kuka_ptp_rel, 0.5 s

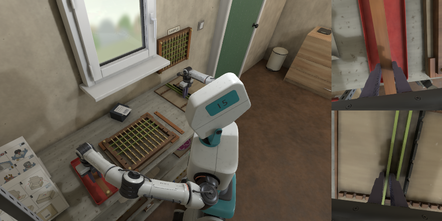R joints 69 92 -77 59 -85 83 -3, 300 -731 27, 0 0 -100, -50 -87 0, 15. L joints 108 16 -125 48 -57 82 -6, 620 208 111, 0 0 -100, -50 -87 0, 29. Torso joints 313. Base. Camera 136 623 1147, 17 -70 -69, -96 -26 2

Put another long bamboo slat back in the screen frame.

R: PTP_REL {A1 0.71, A2 0.23, A3 1.16, A4 0.24, A5 -0.96, A6 1.61, A7 0.14}
R: GRIP(0.3)
L: GRIP(0.4)
